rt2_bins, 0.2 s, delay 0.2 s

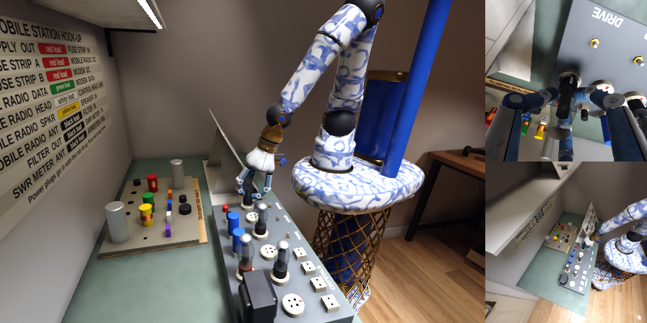R 420 6 108, 30 -11 -95, 43 90 3, 25, tips 0 -22 146, 18 10 145, -18 10 145. Base. Camera 756 566 497, -45 -80 -40, -88 48 3

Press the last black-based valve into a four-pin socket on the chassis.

0 128 128 128 128 128 128 238 128 128 128 129 128 129 128 128 128 128 128 128
